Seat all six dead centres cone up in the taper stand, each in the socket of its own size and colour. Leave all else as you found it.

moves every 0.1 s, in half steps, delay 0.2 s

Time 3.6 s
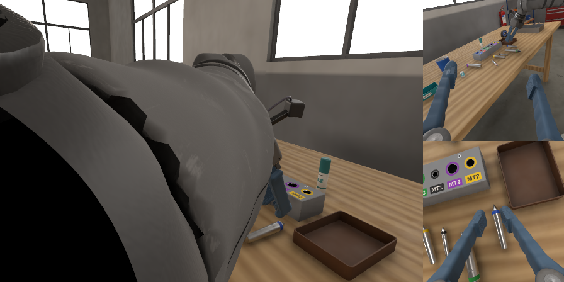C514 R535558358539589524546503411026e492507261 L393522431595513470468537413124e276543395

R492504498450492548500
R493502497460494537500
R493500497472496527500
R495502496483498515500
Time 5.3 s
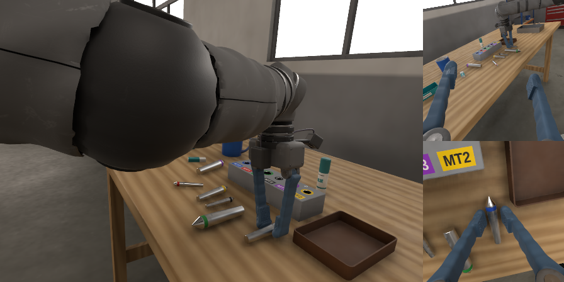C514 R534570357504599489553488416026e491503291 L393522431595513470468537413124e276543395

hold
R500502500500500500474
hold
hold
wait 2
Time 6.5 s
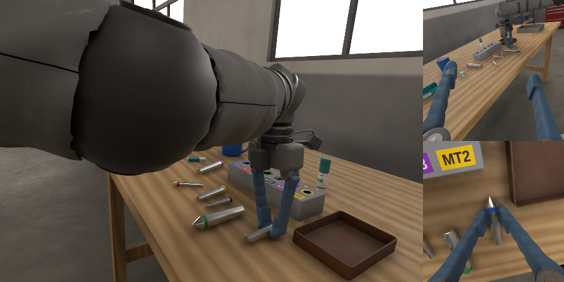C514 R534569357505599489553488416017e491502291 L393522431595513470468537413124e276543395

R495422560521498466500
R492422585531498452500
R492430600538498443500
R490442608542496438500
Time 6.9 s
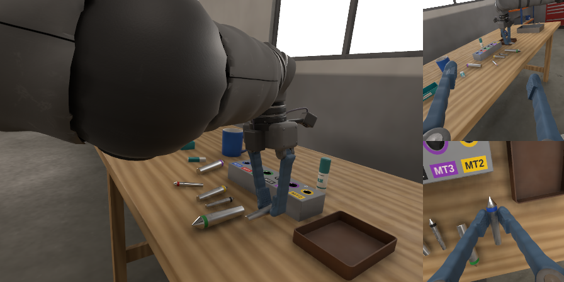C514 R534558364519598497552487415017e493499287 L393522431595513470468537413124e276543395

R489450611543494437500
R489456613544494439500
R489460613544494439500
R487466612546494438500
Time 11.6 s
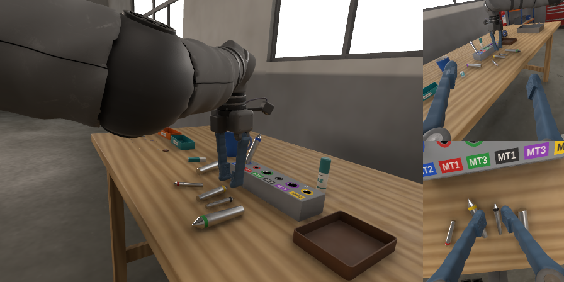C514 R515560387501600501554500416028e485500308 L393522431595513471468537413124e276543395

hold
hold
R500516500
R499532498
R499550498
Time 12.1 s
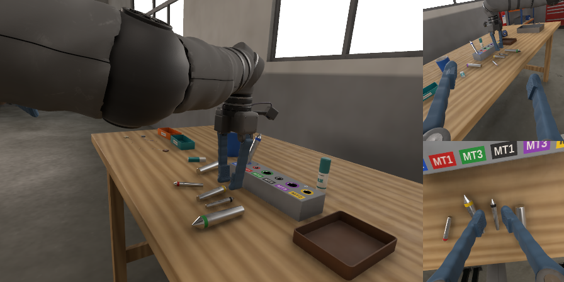C514 R515560386498600499554500416028e485500310 L393522431595513470468537413124e276543395

R501554497
R500546500
R500534500
R500518500
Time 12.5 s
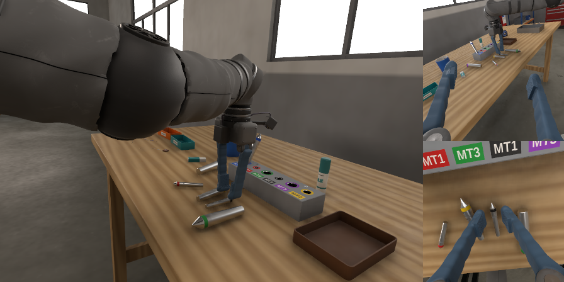C514 R515568386498600498554500416028e483505310 L393522431595513470468537413124e276543395

hold
hold
R500504500500500500490
R500504500500500500490
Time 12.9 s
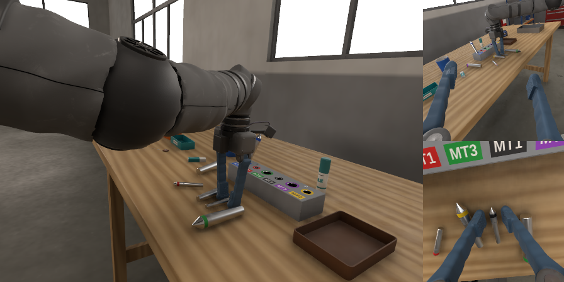C514 R515571386498600499554500416028e483506310 L393522431595513470468537413124e276543395

R500504500500500500490
R500504500500500500490
R500502500500500500482
hold
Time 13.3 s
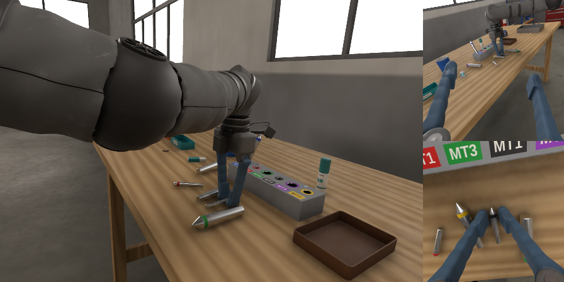C514 R515571386498600499554500416018e483506310 L393522431595513470468537413124e276543395

hold
hold
hold
hold
hold
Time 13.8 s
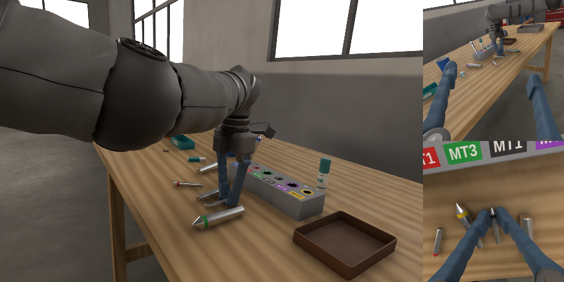C514 R515571386498600499554500416011e483506310 L393522431595513470468537413124e276543395

hold
R500496500
R500486500
R503470501501500497500
R507454503504500491500
R518442505509502478500
R530436510516504462500
R541440512522506448500
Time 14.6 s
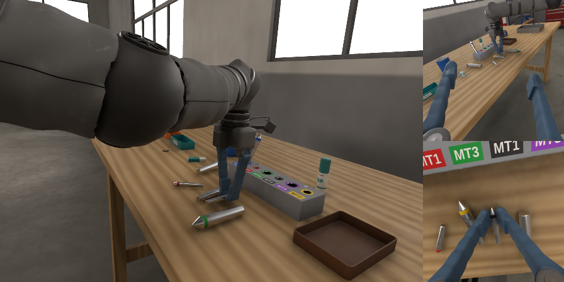C514 R516566386502600500554499416011e485503307 L393522431595513470468537413124e276543395

R546450516528508440500
R548460517532508435500
R549462519536506433500
R549462519536506433500
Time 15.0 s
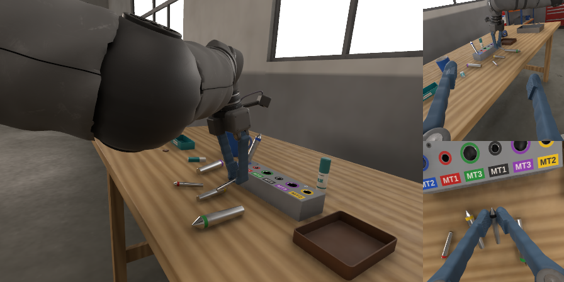C514 R523556388532594512550494413011e489504297 L393522431595513470468537413124e276543395

R549462519536506433500
R548464517536506433500
R548462517537504432500
R548462517537504432500e491534482
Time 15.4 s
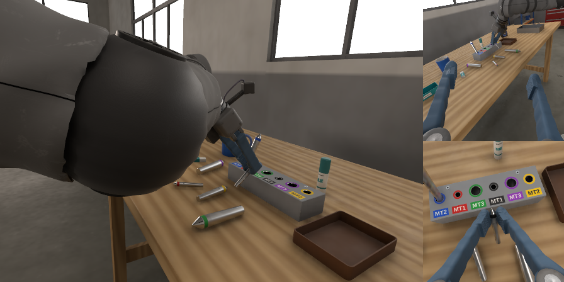C514 R531550391566569528544494410011e490509289 L393522431595513470468537413124e276543395

R548464517537502432500e489532493
R549468519534502438500
R547478518530500446500
R540488515520500461500
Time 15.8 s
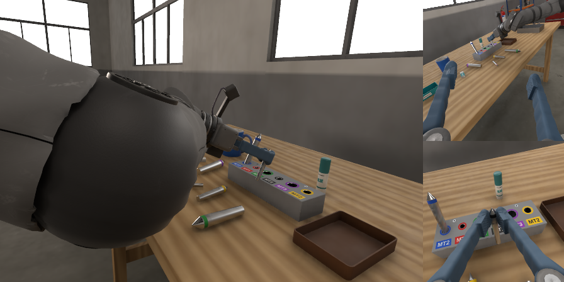C514 R540543394588531537539498408011e488515288 L393522431595513470468537413124e276543395

R531500511513498475500
R521504508506500487500
R515506505
hold
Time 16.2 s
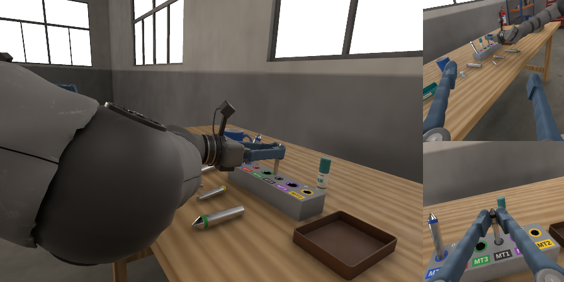C514 R546542397592506540540500408011e486518290 L393522431595513470468537413124e276543395

hold
hold
R501504502
R501508502
R501516502
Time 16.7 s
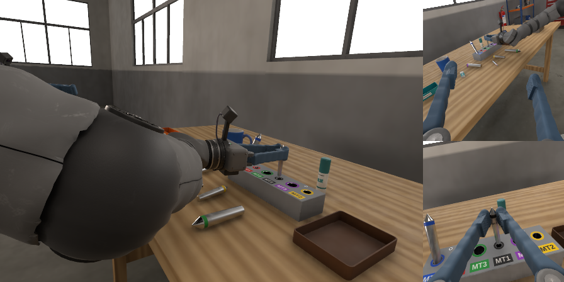C514 R548542398592505539539500408011e485518291 L393522431595513470468537413124e276543395

R500518500
R500514500
hold
hold
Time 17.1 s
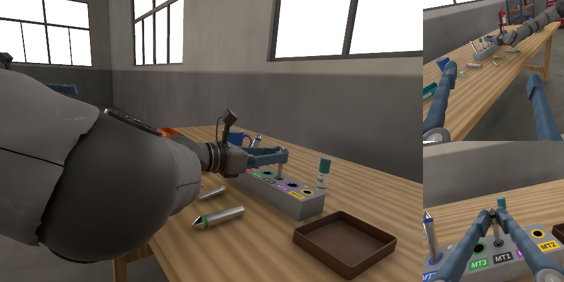C514 R548545398592505539539500408011e485519292 L393522431595513470468537413124e276543395

hold
R502514499
R502528499
R499542498
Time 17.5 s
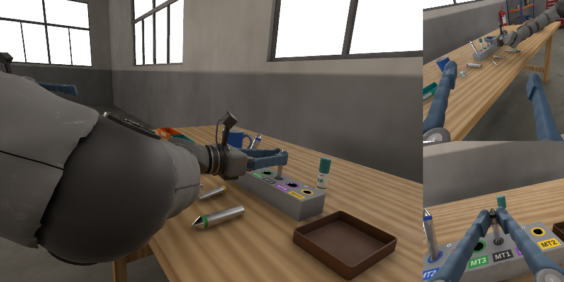C514 R548546398592505539539500408011e485520292 L393522431595513470468537413124e276543395

R499544498
R498538501
R500532500
R500524500
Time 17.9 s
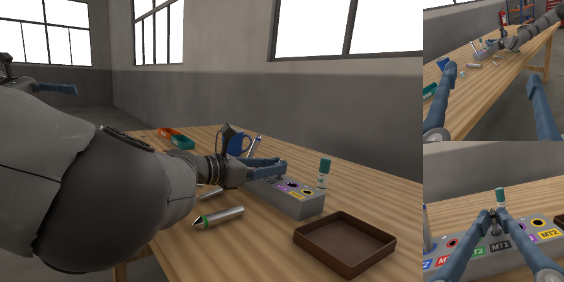C514 R548553398592504539539500408011e482523293 L393522431595513470468537413124e276543395

R500518500
hold
R500520500
hold
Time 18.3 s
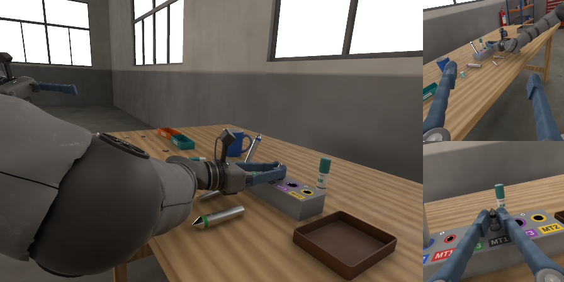C514 R548554398592503539539500408011e482524294 L393521431595513470468537413124e276543395

hold
hold
R500510500
R500504500
R500498500
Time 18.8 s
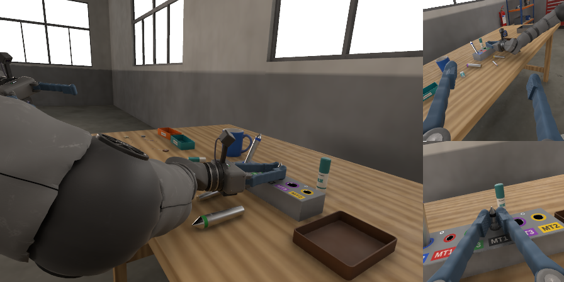C514 R548554398592503539539500408011e482524294 L393521431595513470468537413124e276543395

R500490500
hold
hold
hold
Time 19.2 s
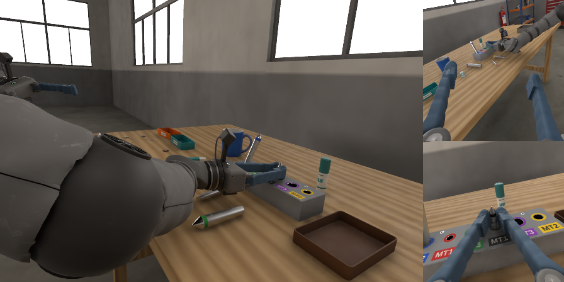C514 R548554398592505539539500408011e482524293 L393522431595513470468537413124e276543395

R500494500501500497517
R500498500
hold
hold
hold
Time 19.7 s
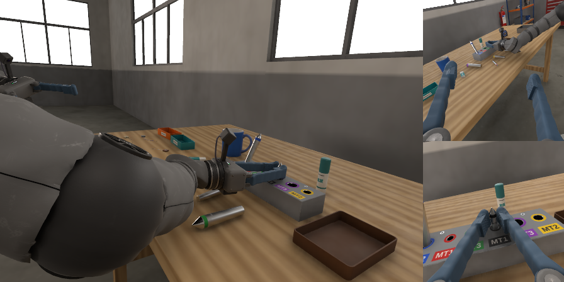C514 R548553398592504539539500408027e482523293 L393521431595513470468537413124e276543395

R500504500
hold
hold
hold
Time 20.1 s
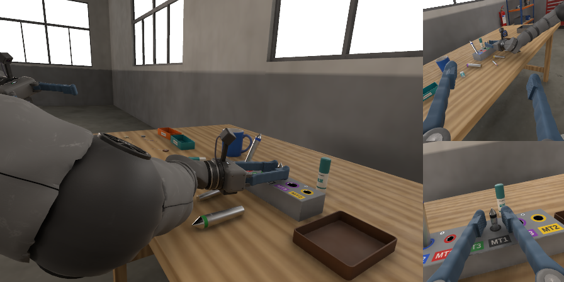C514 R548554398592504539539500408028e482524294 L393522431595513470468537413124e276543395

R493500497500500500503e505494497
R484496493
R468492490499498503500
R451492490498494508500
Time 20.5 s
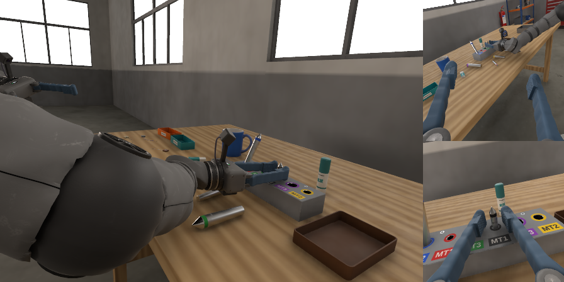C514 R547554397592504539539500408028e482523293 L393522431595513470468537413124e276543395

R426494495494484520500
R406498500490476532500
R389504508482470547500
R383510517477470557500e529450470
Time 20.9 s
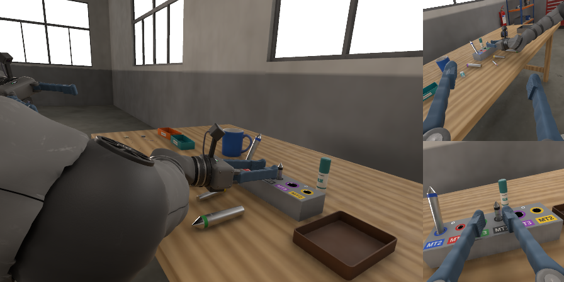C514 R536553396588515546546501411031e485522286 L393522431595513470468537413124e276543395

R385514523471480563500e521448508
R386516525467494563500e509456549
R388518525466512562500e490474589
R389516522464528560500
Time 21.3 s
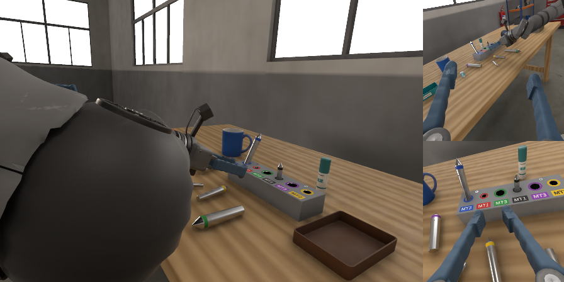C514 R516555399570549551555507417031e488515285 L393521431595513470468537413124e276543395

R390516520468544558500
R390514520471552551500
R394512519475556546500
R403510518480554539500
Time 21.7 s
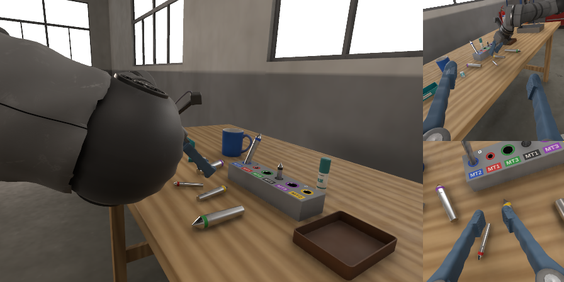C514 R497558402556579526534506406031e483513305 L393522431595513470468537413124e276543395

R424506515486544530500
R447504510489530521500
R472500504
hold
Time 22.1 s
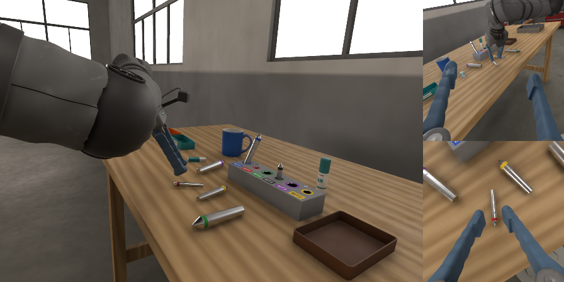C514 R483559405543590504507501400031e474510322 L393522431595513470468537413124e276543395

hold
hold
R506516501501502502500
R510532501
R514550500
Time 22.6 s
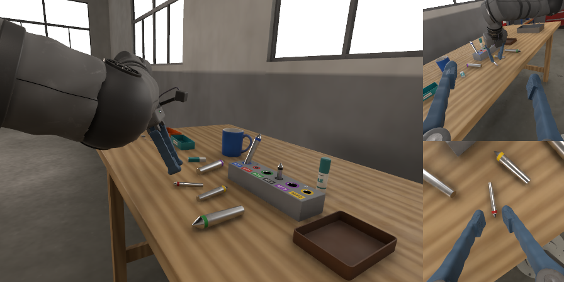C514 R481559405542591502505500400031e473510323 L393522431595513470468537413124e276543395

R514554500
R512546500
R510532501
R506516501
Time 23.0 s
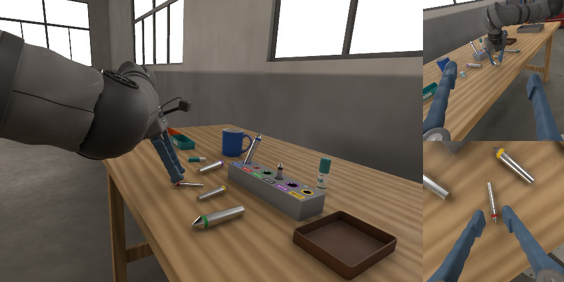C514 R484568405541591501503500400031e472514322 L393522431595513470468537413124e276543395

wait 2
R500506500500500500490
R500506500500500500490
R500506500500500500490
hold
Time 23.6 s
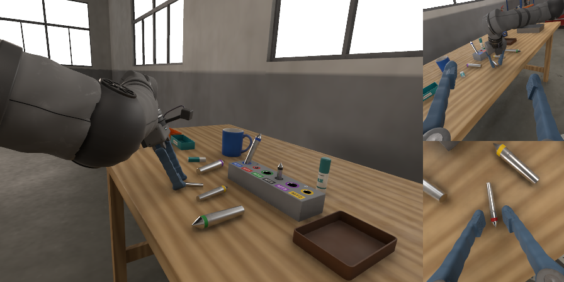C514 R484570405541591502504500400031e471515322 L393521431595513470468537413124e276543395

hold
R502504499500500500490
R502504499500500500490
R503502501500500500494
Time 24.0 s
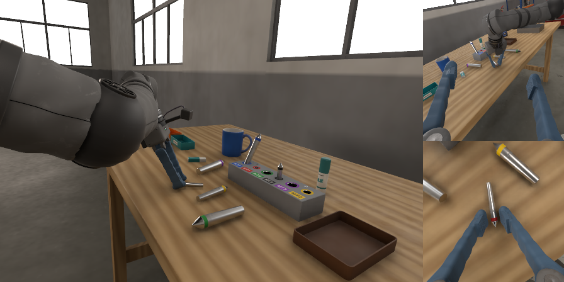C514 R484570405541591501504500400013e471515322 L393521431595513470468537413124e276543395

R503502501500500500494
R500502500500500500494
R500502500
hold
hold
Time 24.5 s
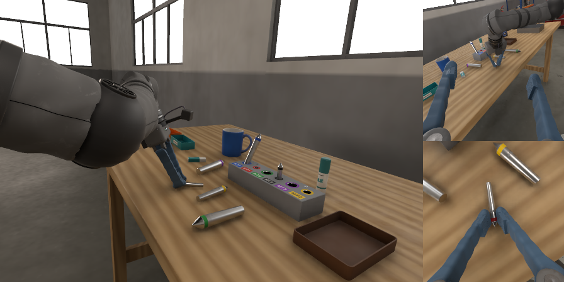C514 R485570406541591502504500400011e471515322 L393522431595513470468537413124e276543395

R500496500
R500486500
R503470501502504499500
R507456500504510500500
R517446501512524500500
R527444502517540501500
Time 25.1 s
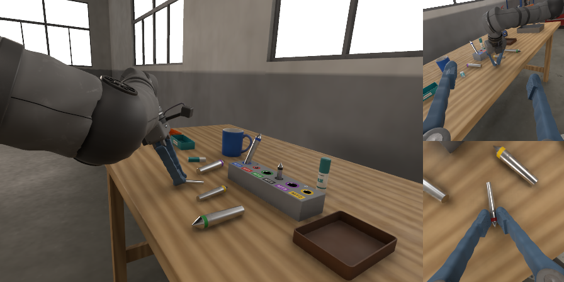C514 R485566406541591502502501400011e472513322 L393522431595513470468537413124e276543395

R534452502524554501500
R542462502529564501500
R544472503532568501500
R547478504533570500500
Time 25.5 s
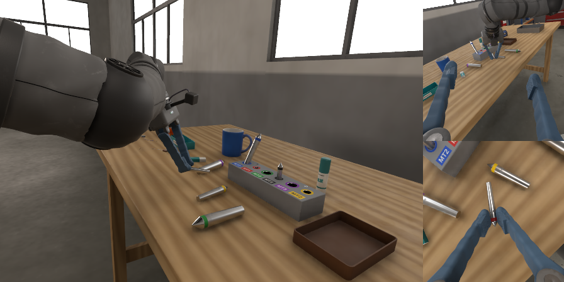C514 R490558406541591502473514405011e474508322 L393522431595513470468537413124e276543395

R548480505535570499500
R547482504537570498500
R545482505539568499500
R545482505539566499500
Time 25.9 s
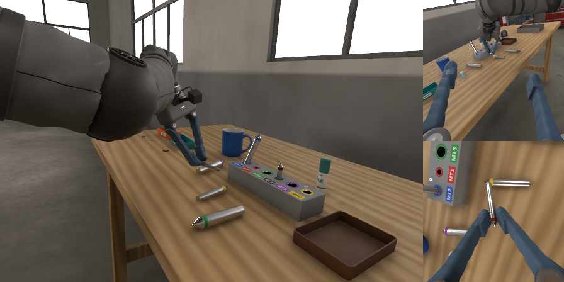C514 R499554407542591503437531429011e475506322 L393522431595513470468537413124e276543395

R546482506542564499500
R548482505544562498500
R548482505549560500500
R546482506552558500500
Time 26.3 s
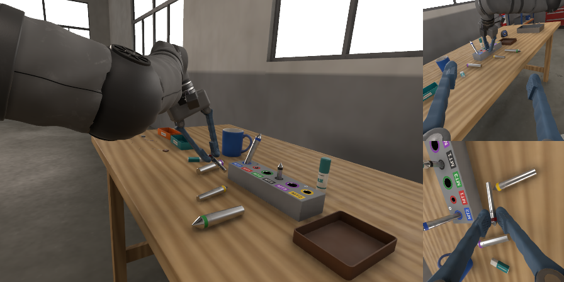C514 R507551407544589508416544468011e477506319 L393522431595513470468537413124e276543395

R546482506557554500500
R546482506558550499500
R548482505563544498500
R548478508566540499500
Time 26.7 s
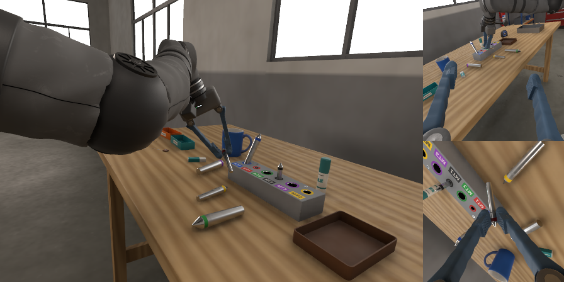C514 R515548408549584521413547513011e480510313 L393522431595513470468537413124e276543395

R548480508569534501500
R549478510572528502500
R549480510574522501500
R550480511574516501500
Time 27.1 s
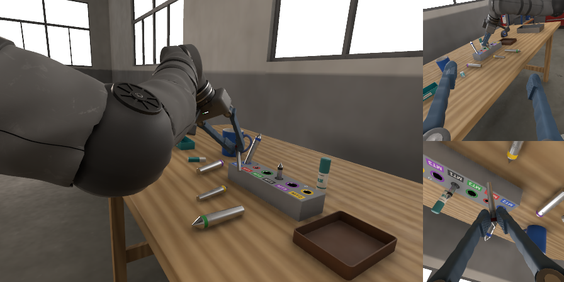C514 R523545410556572541420533550011e482517302 L393522431595513470468537413124e276543395

R546484513569510501500
R546490516561506499500e493540448
R537498517545502500500e493528469
R528506518528500499500
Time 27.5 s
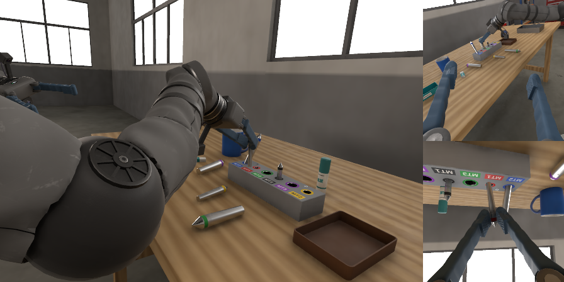C514 R532542412559551562425508565011e482525291 L393521431595513470468537413124e276543395

R517508513
R511506510
hold
hold
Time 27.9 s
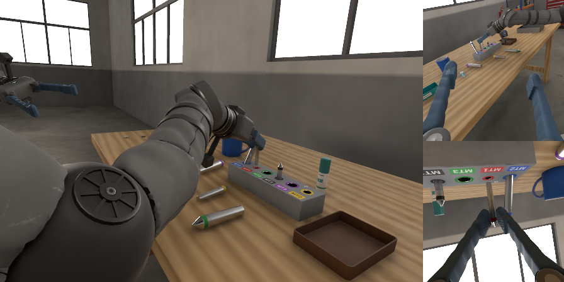C514 R536542415559543568425500566011e481527289 L393522431595513470468537413124e276543395

hold
R498506501
R497510502499500503500
R497518502
R498518501
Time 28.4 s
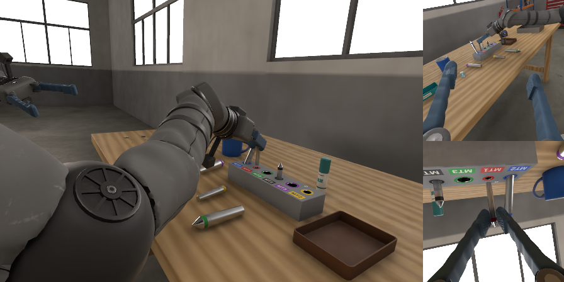C514 R536543415559543568425500566011e481528290 L393522431595513470468537413124e276543395

R500514500
hold
R500502500
hold
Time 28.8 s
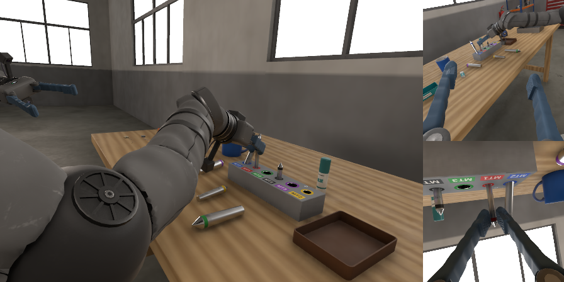C514 R536546415559544568425500566011e480528290 L393522431595513470468537413124e276543395

hold
R500514500
R500528500
R500542500
R500542500
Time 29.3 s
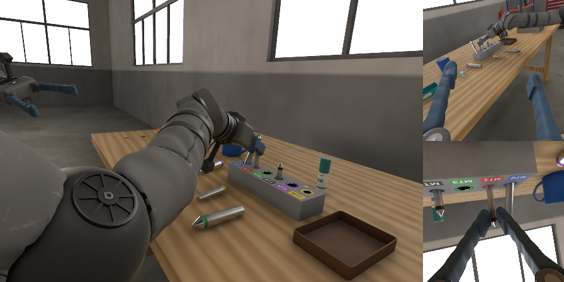C514 R536548415559544568425500566011e480529290 L393522431595513470468537413124e276543395

R500538500
R497534499
R497524499
R497522499
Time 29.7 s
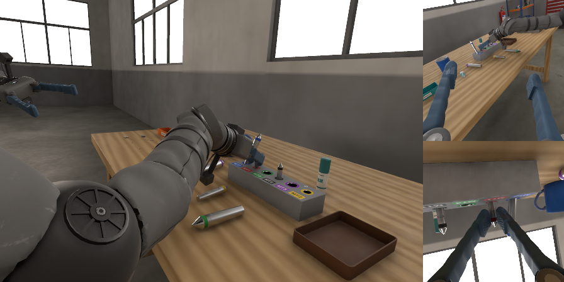C514 R536554415559543568425500566011e478532290 L393521431595513470468537413124e276543395

hold
hold
hold
R499512503
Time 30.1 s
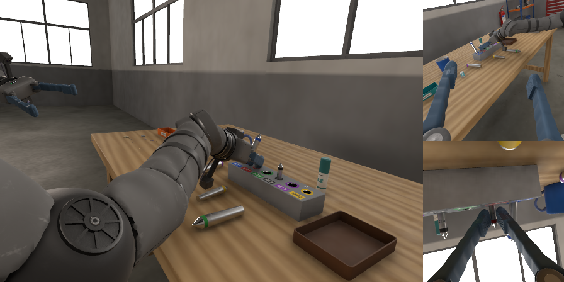C514 R536555415559543568425500566010e477533289 L393521431595513470468537413124e276543395

R499506503
R499498503
R499492503
R499490503
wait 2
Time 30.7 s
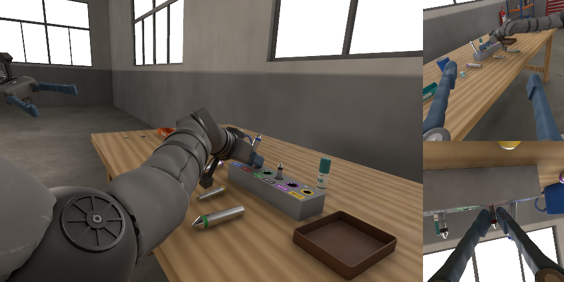C514 R536555415559544568425500566010e478532290 L393522431595513470468537413124e276543395

R499494503502500499518
R499500503e503496501
hold
hold
hold
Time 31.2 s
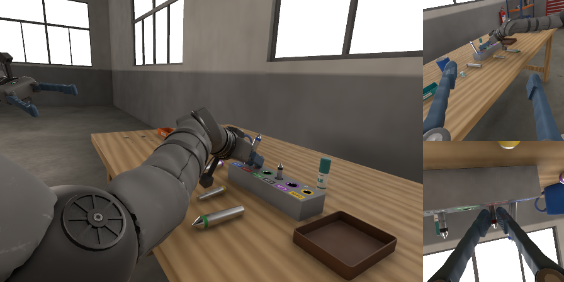C514 R535555415559544568425499566022e478532290 L393522431595513470468537413124e276543395

hold
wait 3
R497498495500500500514
R490496488
R477492472498500501500
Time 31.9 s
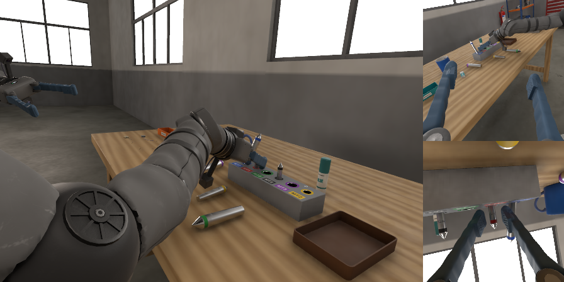C514 R535555415559544568425500566028e478532290 L393522431595513470468537413124e276543395

R467486455498502504500
R450480425492506510500
R438478397486510516500e505510429
R428482378482514521500e504508427
